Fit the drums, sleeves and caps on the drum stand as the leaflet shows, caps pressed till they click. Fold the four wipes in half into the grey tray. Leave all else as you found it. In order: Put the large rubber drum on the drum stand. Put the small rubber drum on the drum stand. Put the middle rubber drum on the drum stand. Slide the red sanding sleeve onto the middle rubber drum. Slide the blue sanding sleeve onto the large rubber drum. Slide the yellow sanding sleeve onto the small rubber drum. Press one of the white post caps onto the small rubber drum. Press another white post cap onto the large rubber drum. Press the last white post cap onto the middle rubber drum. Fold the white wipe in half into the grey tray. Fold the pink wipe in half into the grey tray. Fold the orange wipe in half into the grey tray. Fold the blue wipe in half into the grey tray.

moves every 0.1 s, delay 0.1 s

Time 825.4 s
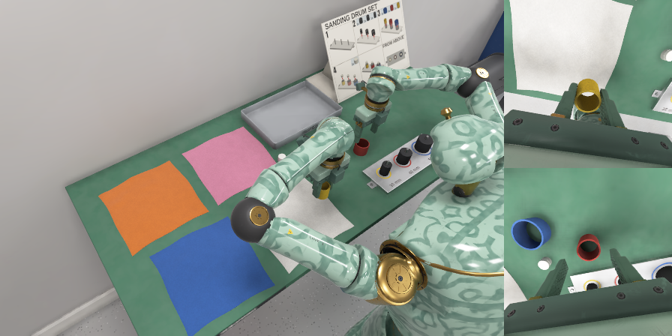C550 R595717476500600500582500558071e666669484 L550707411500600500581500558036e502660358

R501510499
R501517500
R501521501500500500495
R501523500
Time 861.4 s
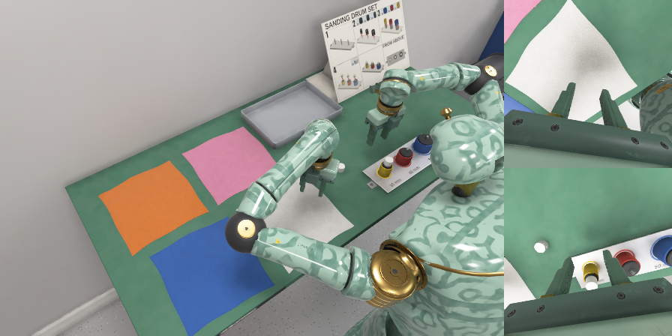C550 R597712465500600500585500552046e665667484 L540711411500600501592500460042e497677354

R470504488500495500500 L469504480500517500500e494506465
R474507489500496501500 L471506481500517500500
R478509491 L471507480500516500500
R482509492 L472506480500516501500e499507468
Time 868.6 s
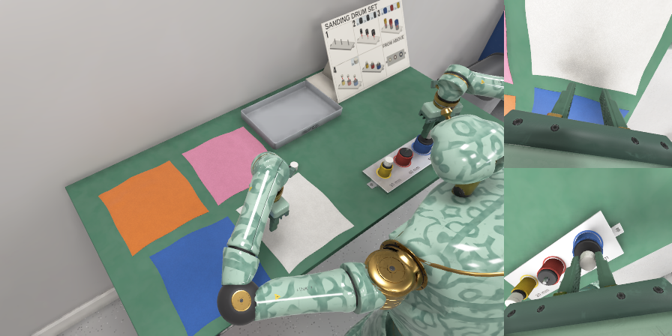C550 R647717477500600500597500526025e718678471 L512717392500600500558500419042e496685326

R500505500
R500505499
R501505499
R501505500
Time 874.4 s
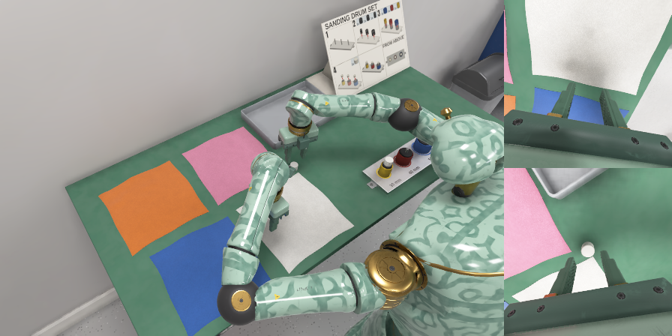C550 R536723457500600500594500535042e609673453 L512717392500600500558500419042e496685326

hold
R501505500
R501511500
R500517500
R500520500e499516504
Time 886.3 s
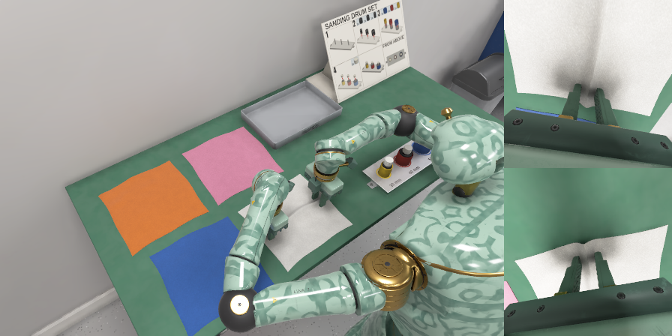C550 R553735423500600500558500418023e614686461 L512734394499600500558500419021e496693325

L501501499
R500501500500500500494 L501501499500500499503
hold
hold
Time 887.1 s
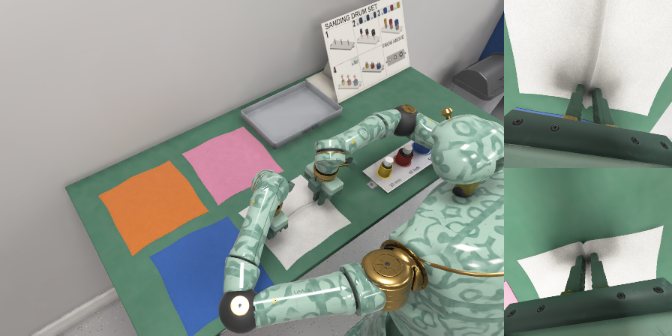C550 R553735423500600500557500418011e614686461 L512734394500600500558500419011e496693324

hold
R500501500500499500494 L500501499500500500495
R500501500500499500494 L500501499500500500494
R500501500500500500500
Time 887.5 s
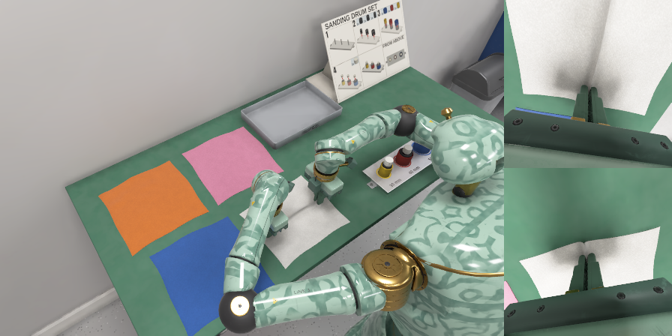C550 R553735423500600500558500418003e614686461 L513734394500600501558501419003e496693324

L500501500
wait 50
R501497500 L500497500
R501492499 L500492500
R500484499 L500485500
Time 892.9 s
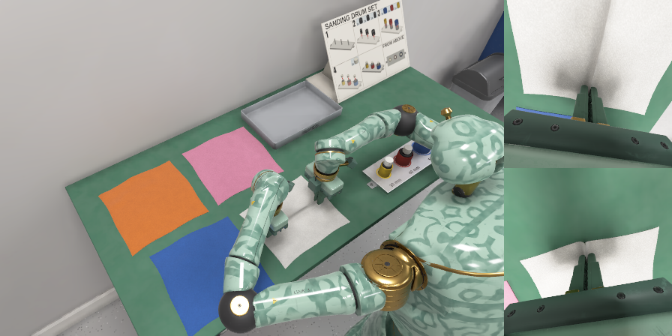C550 R553733423500600500558500418003e614685461 L512733394500600500558500419003e496692325

R501478499 L501478500
R501474499 L500474500
R501473500e499485497 L500473500
R501473499 L500473500
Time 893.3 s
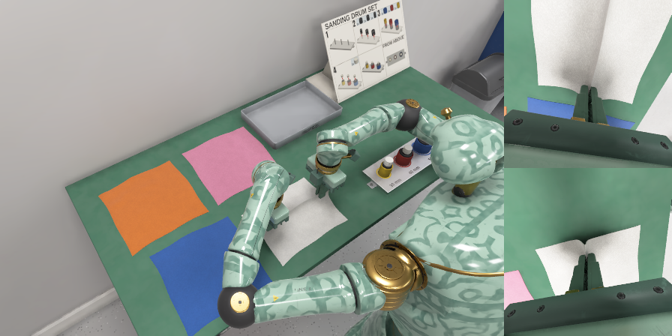C550 R553723423500600500558500418003e614679461 L512723394500600501558501419003e495688326

R501473500 L500473500499500500500
R500473502 L500473502
R499473504 L499474505e500482508
R498474509502500501500 L497475510502500502500e501480509
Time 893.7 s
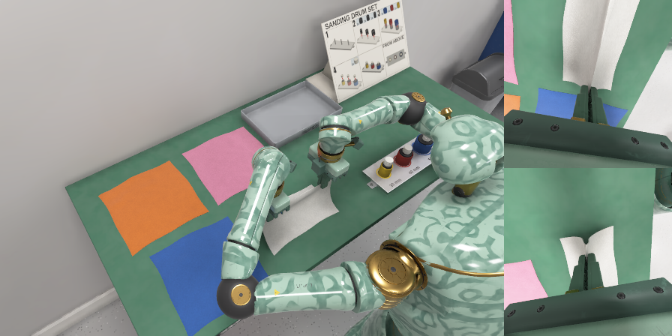C550 R553712424500600500558500418003e614671459 L512711395500600500558500419003e495681329

R496475515504500503500 L495475516504500503500e501481509
R494478523507500504500 L494477523506500504500
R492480528508500505500 L492480528508500505500
R491482532508500506500 L491482531509500506500
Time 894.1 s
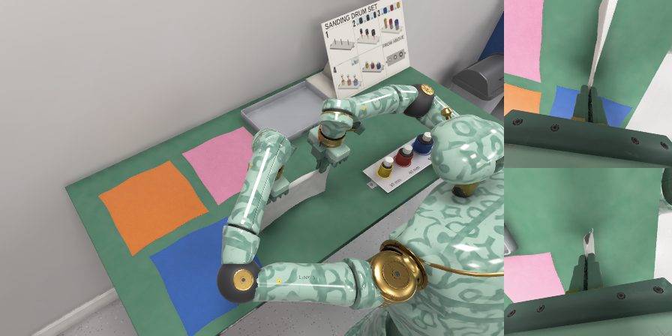C550 R550702433494600508557510419003e617663459 L509702404495600508558510419003e496675335

R491483532508500506500 L491483532508500506500
R492485528508500505500 L493485529507500506500
R494487523507500504500 L494488524507500505500
R496490517505500504500 L495491517506500504500
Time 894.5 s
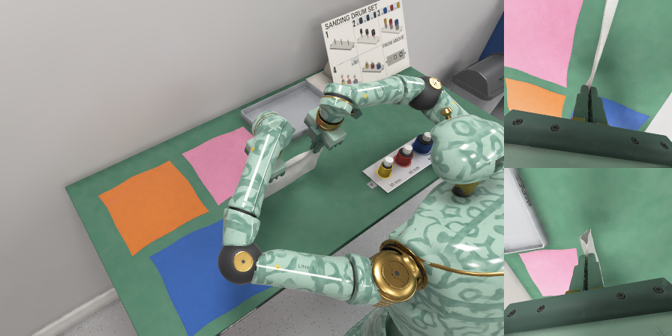C550 R546696445487597519556522420003e620658459 L506696416487598518556522420003e496674343

R497494511 L497494511
R499497505501500501500 L499497506
L500498501501500501500
L500499499
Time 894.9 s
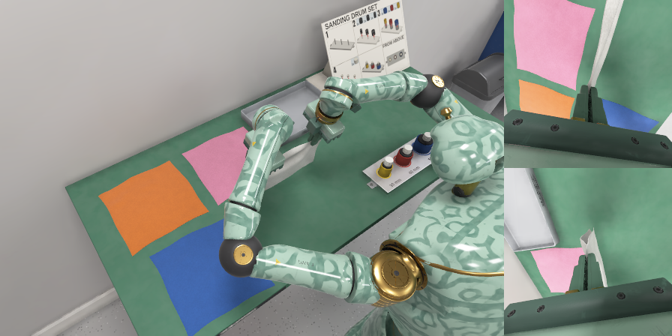C550 R546695448485597521556526421003e620658459 L505694419485597521556525421003e496673346

hold
hold
hold
hold
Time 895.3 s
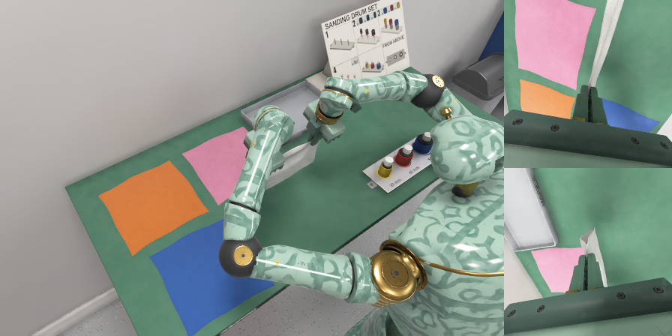C550 R546695448485597521556526421003e620658459 L505694419485597521556526421003e496674345

hold
hold
hold
hold
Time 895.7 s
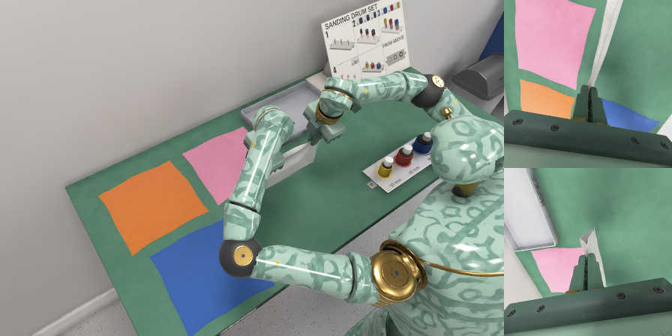C550 R546695448485597521556526421003e620658459 L505694419485597521556526421003e496674345

hold
hold
hold
hold
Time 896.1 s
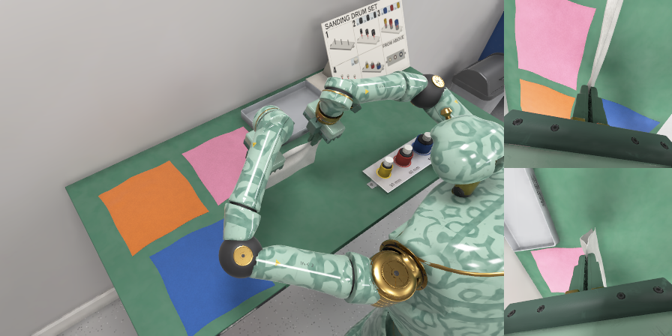C550 R546695448485597521556526421003e620658459 L505694419485597521556526421003e496674345

hold
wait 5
B501498500
B505493500
B509487500
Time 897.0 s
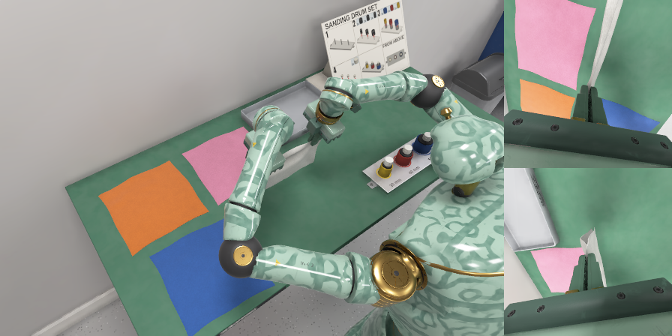C550 R546695448485597521556526421003e621658461 L505694420485597521556526421003e497674347

R501500502 B512482500
B514479500
B516478500
B516477500
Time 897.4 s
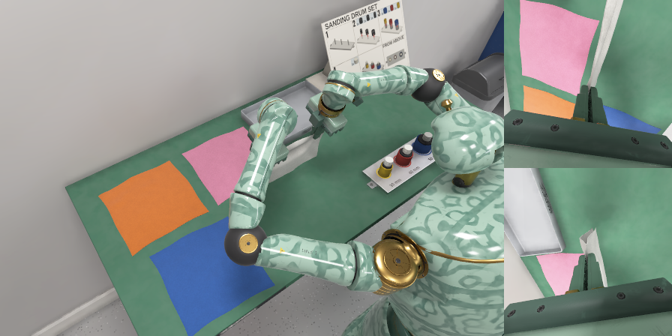C550 R549695457485597521556526421003e624658470 L508694429485597521556526421003e500674356

B515478500
B513482500
B509487500
B505493500
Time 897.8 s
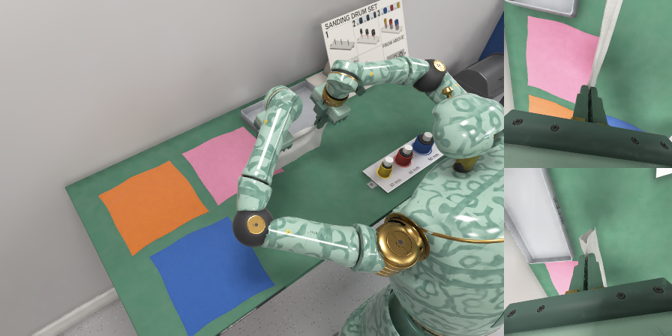C550 R553695467485597521556526421003e628658479 L512694439485597521556526421003e503674365

hold
hold
hold
hold
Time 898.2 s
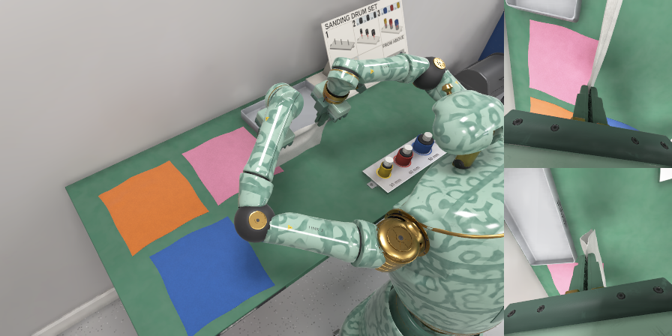C550 R553695468485597521556526421003e628658480 L512694439485597521556526421003e503674366

hold
hold
hold
hold
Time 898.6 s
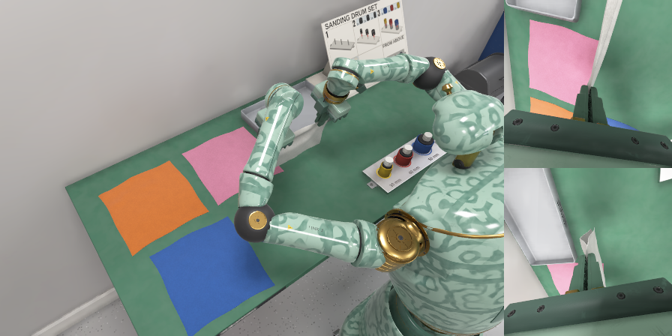C550 R553695468485597521556526421003e628658480 L512694440485597521556526421003e503674366

hold
hold
R501499504501500501500 L501499504501500501500
R502499509502500501500 L502499509502500501500
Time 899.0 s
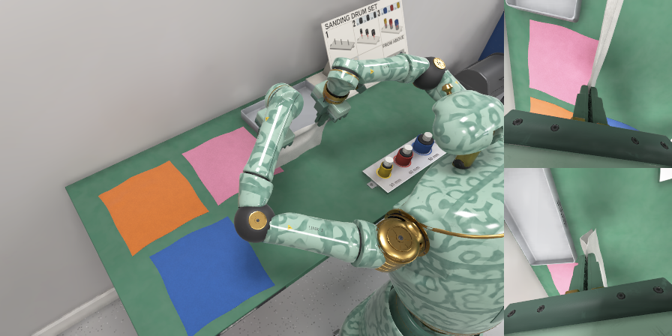C550 R553695468485597521556526421003e628658480 L512694440485596521556526421003e503674366

R504499516503500502500 L505499516503500502500
R505499523504500503500 L506499523504500503500
R507499532506500504500 L507499532506500504500
R508499539507500505500 L508499539507500505500
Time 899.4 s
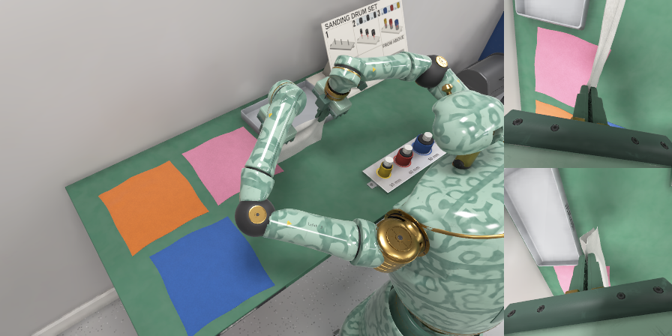C550 R554695476482595526555531423003e633658484 L514694448481595526555532423003e504675374

R509498542508500506500 L509498543508500506500
R509498545508500506500 L510498545509500506500
R508498546508500506500 L509498546509500506500
R507499546509500506500 L507499546509500506500
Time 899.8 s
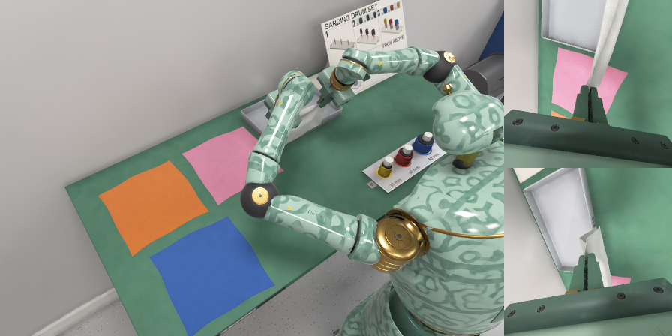C550 R558694495474590536552544427003e642660492 L517694466474590536552544427003e508677388

R504499546509500506500 L505499547510501507500
R501500546509500506500 L502499547510501507500
R497501546508500506500e508517510 L498500547509500506500
R493501546508500506500e503516507 L494501547509500505500
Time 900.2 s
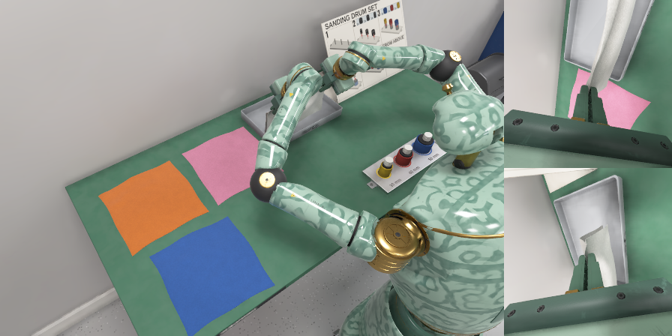C550 R559695514467582547548557433003e648665497 L518693486467582546547557433003e515681402

R490502546507501506500e499515504 L490503546508500506500
R487502543507500505500 L488503544508500506500
R486503541507500505500 L487503542508500505500
R486503538507500505500 L486503539508500505500
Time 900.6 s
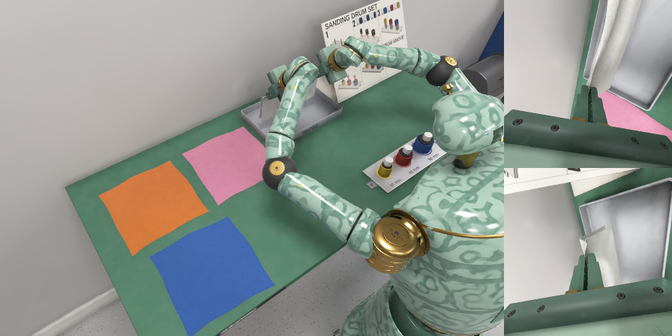C550 R554696534462575554543567439003e646670497 L514695505461575554543566439003e523685412

R488502532506500505500 L487502533507500505500
R490501525505500504500 L490501526506500504500
R493500517 L493499518504500503500
R495500510502500502500 L496499511503500502500
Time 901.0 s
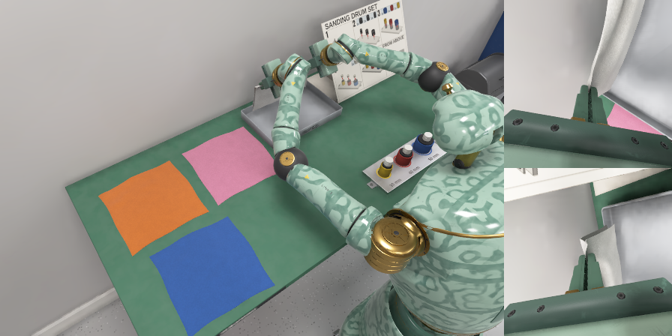C550 R550697547458568560540573444003e641674496 L509697518458569559540573444003e530685419

R498499505 L498499505
hold
hold
R500499498501500500500
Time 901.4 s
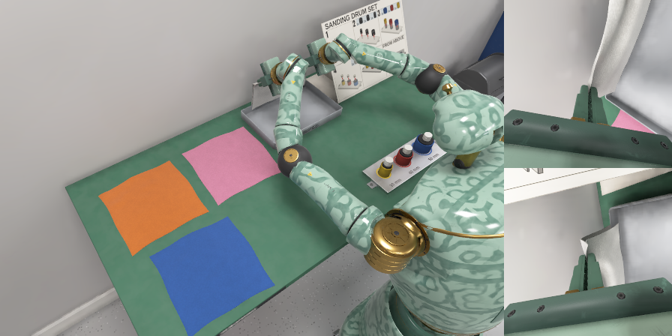C550 R549698549457567560539574445003e641675496 L508697521457567560539574445003e530684419

R500499499
hold
hold
hold
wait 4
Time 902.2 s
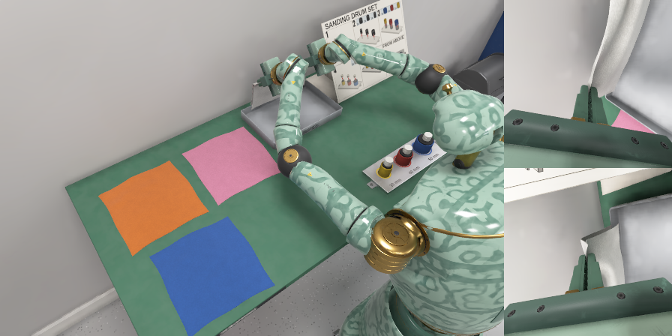C550 R549698549457567561539575446003e641675496 L508697520457567561539574445003e530685419

R500503499 L501503499
R500508499499500500500 L501508499
R501514498 L501514498499500499500
R503517497499500499500 L502517497
R505516494499500499500 L504516494499500499500
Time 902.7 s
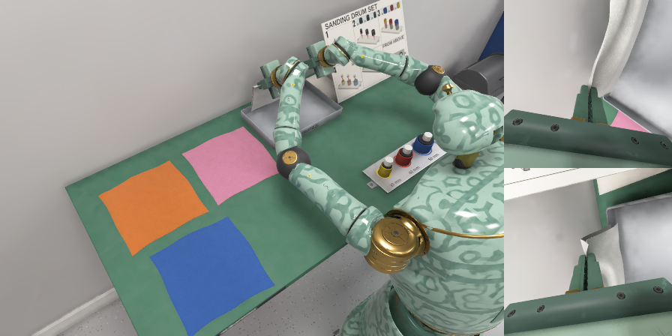C550 R549702548457567560539574445003e642677497 L508701520457568560539574445003e529688418

R506514492498500499500 L505514492498500499500
R507512490498500499500 L507511490
R508510490499500499500 L508510489499500499500
R508509489499500499500 L507510489498500499500
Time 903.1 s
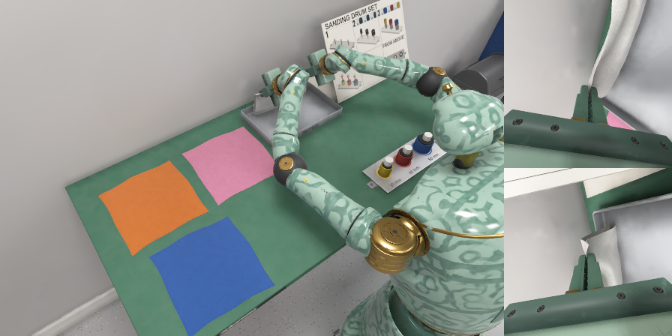C550 R551708545458569559540572443003e645679499 L511707517458569559540572443003e526692416

R507510489498500499500e508498504 L508510489498500499500
R507511490498500499500e507497503 L507511489498500499500
R507510490498500498500 L507511490
R508510490 L507510490499500499500
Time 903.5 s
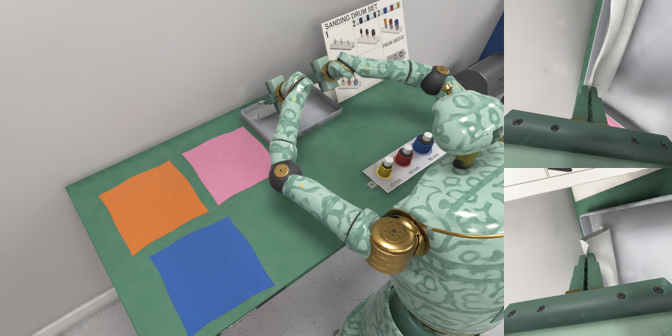C550 R554713541459571557541570442003e649679500 L514712513459571557541570442003e524695413

R508511490499500499500 L507511490498500498500
R507512490499500499500 L507511490
R507511490498500499500 L508511490498500499500
R507510489498500499500 L507511489498500499500
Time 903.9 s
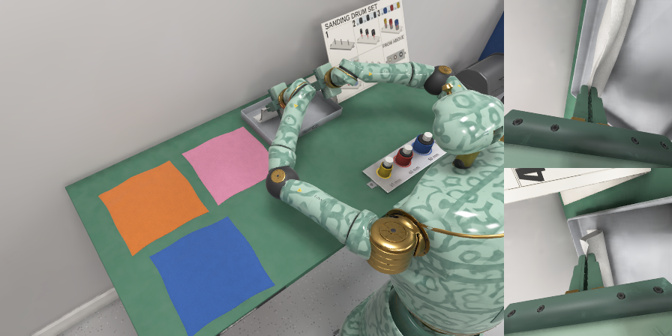C550 R557718537460573556542569441003e652680502 L517717509461573556542568441003e522698410

R507510489498500499500 L507511490
R507511490 L507511490499500499500
R508511490499500499500 L507511489498500499500
R508511490498500498500 L508510489498500499500
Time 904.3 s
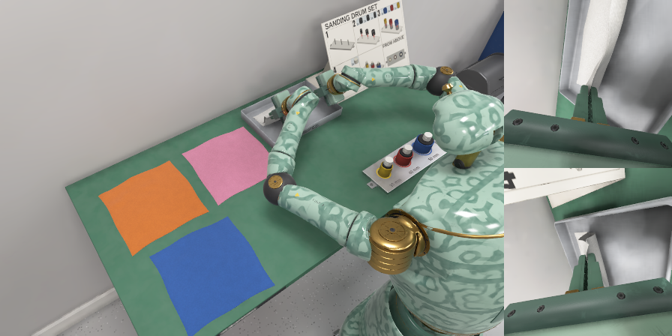C550 R560723533461574554543567439003e654682503 L519722504461574554543567439003e520701408

R507511490 L508511490498500499500
R506510491499500499500 L506510491
R506508492 L505508492499500499500
R505506493499500500500 L505506493
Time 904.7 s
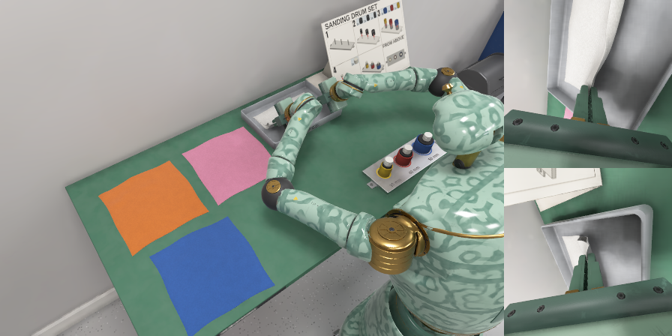C550 R563727529463576553544565438003e656683504 L522726501462576553544565438003e519704406

R504505494 L504505494
hold
hold
hold
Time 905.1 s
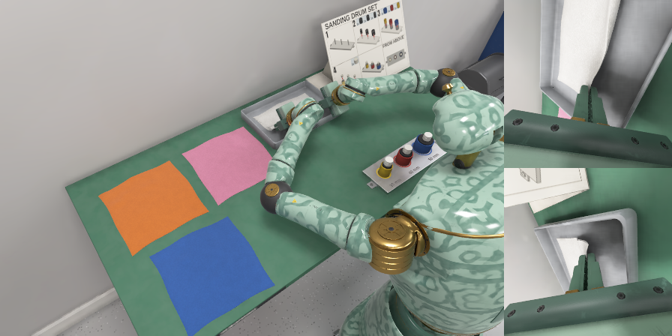C550 R564729527463577552544564437003e657684504 L523728499463577552544564437003e519705405

R501499499500500500519 L501499500500500500519
hold
hold
L500499499
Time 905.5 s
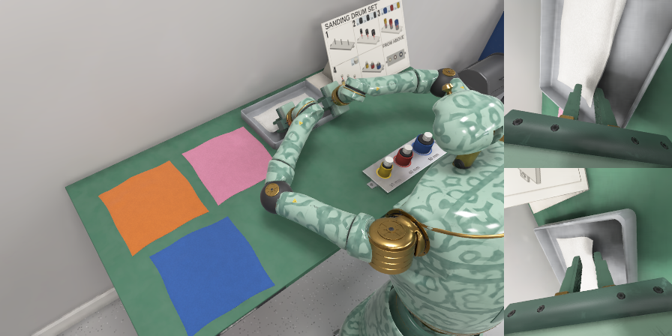C550 R564729527463577552544564437022e657684504 L524728499463577552544564437022e519705405

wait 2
R502496497 L502496497
R503493495 L504492495
R505489493 L505489493
R505487492 L505488492
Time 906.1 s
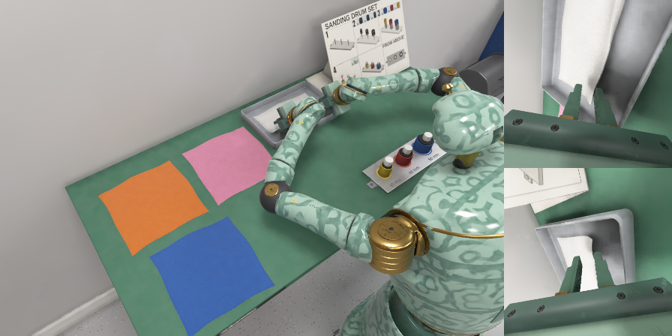C550 R565727526463577552544564437022e658682504 L525726497463576553544564437022e518704404

R505487493 L505488493
R504488494500500499503 L505488494499500499503
R503490495497500497500 L504490496496500497500
R502493496493500495503 L502493497493500495503
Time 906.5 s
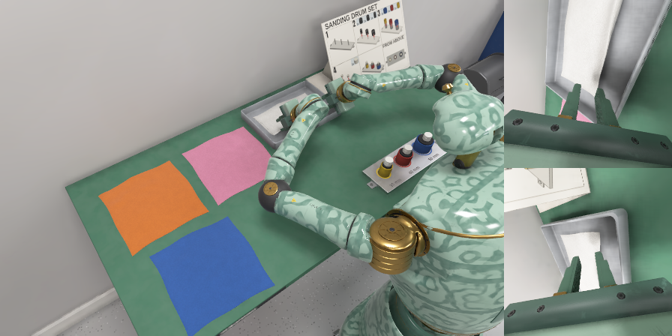C550 R567722523464578551545563436025e659679504 L526721495464578551545562436025e518701404

R502495498490500493500 L501495498490500493500
R502494499488500491503 L501494498488500492503
R501493498486500490500 L502493498486500491500
R501493498485500490504 L501492498486500490504
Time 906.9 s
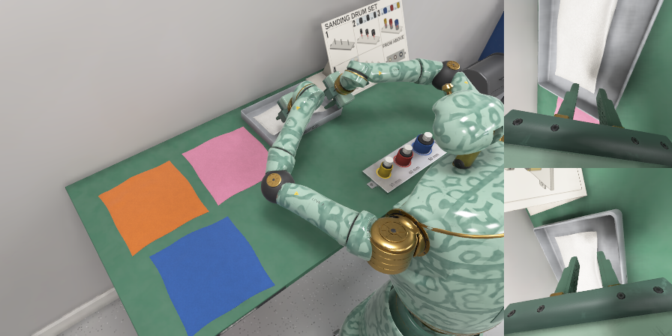C550 R567720523473588539551548428031e656676503 L527719494472588539551548428031e519696408

R501492498486500490500 L501492499486500490500
R501492498486499490503 L501491499486500490503
R501491498486499490500 L501491498486500490500
R501491499486500491503 L501491498486500491500
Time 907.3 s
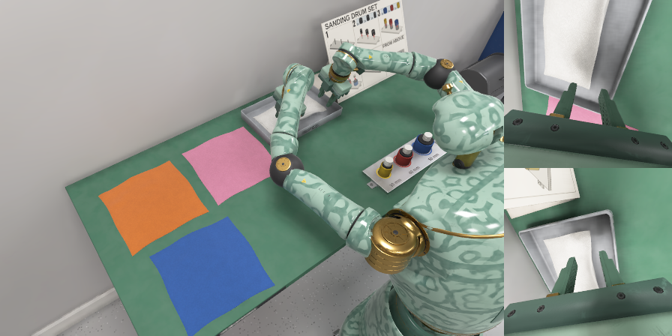C550 R568717522488598517557520420038e645671497 L527716494488598517556520420038e527686416

R500492499488500492500 L501492498488500492500
R501493499491500493500 L502493499490499494503
R501495498494500495500 L501495499493499496500
R501496499496500497500 L501496499496500497500
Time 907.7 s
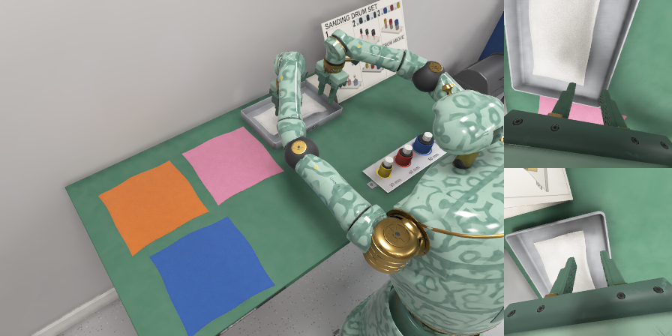C550 R568714522498600502558503419041e634669490 L528713493499600502558502418041e537679424

R500498499498500498500 L500497499
hold
hold
R501499500
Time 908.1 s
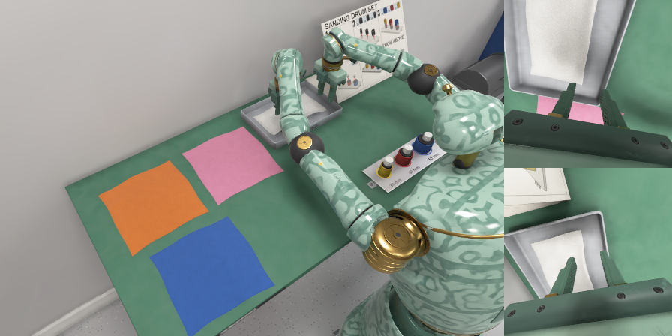C550 R568714521500600500558500419041e632669488 L527713493500600500558500418041e538678424

hold
B500506500
B500516500
B501528500
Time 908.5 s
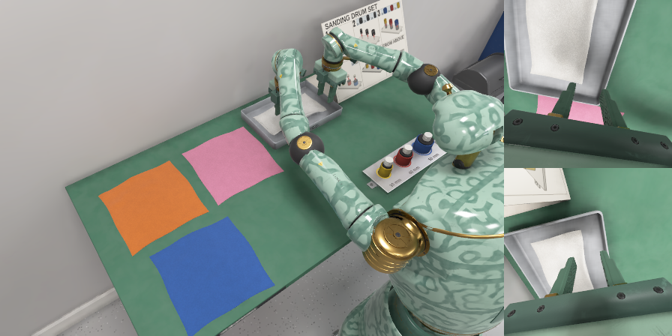C550 R566714520500600500558500418041e629669487 L526713492500600500558500418041e536678423

B501539500
B501549500
R500499499 B501557500
B501563500
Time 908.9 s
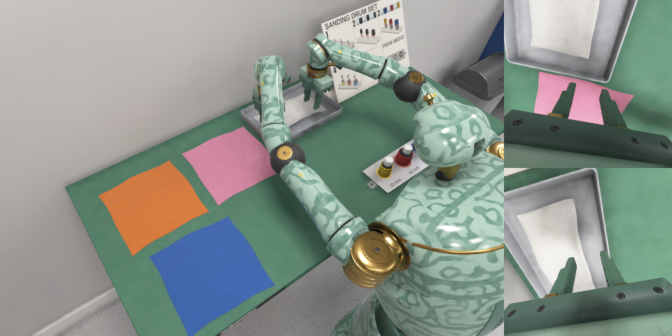C550 R549714509500600500558500419041e613669476 L509713481500600500558500418041e520678412

B501566500
B501568500
B501567500
B501564500
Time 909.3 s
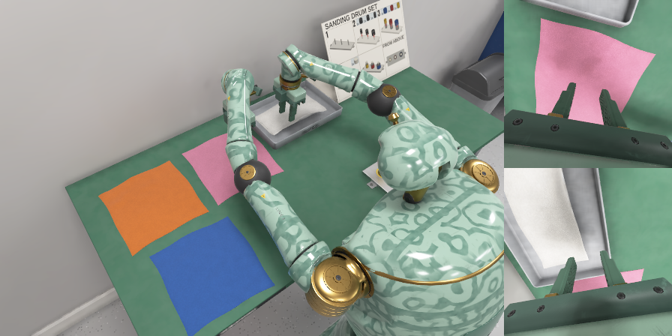C550 R526714493500600500558500418041e590669460 L485713465500600500558500418041e496678396

B501559500
B501552500
B500542500
B500531500
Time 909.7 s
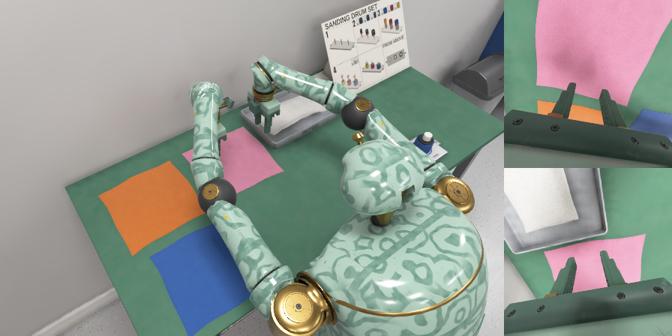C550 R508714480500600500558500418041e572669447 L467713452500600501558500418041e478678383

B500520500
hold
hold
hold
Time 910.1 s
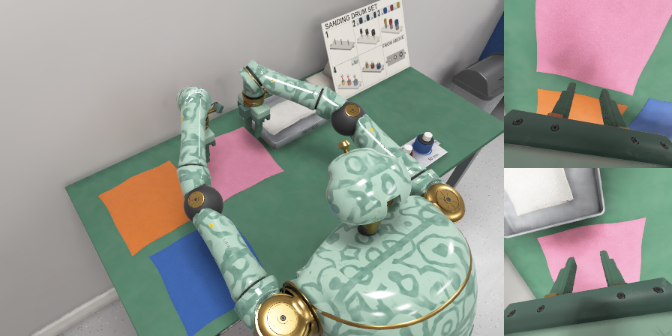C550 R504714478500600500558500418041e568669444 L463713449500600500558500418041e474678380

hold
hold
hold
hold
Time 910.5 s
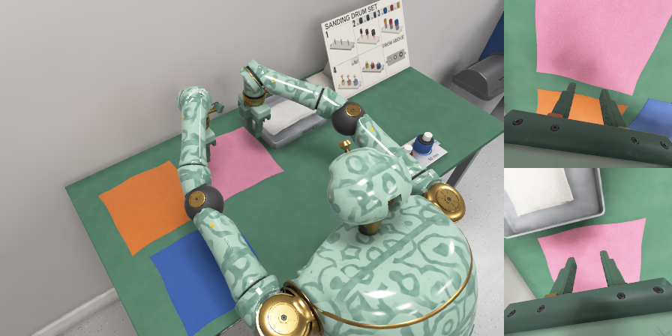C550 R504714478500600500558500418041e568669444 L463713449500600500558500418041e474678380

hold
hold
R501504499 L501504499
R503510498500501500500 L502510499500501500500
R504519498500502500500 L502519500500502500500
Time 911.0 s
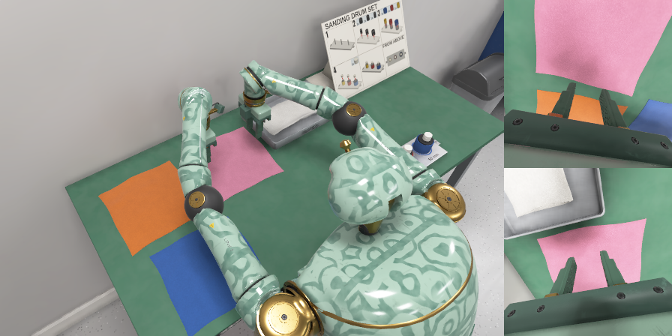C550 R504716478500600500557500418041e569670446 L464715449500600500557500418041e473680380

R505525498500503500500 L503526500500503500500
R505528498500503500500 L503529500
R504527497 L502528500500502500500
R502524498500501500500 L501524500
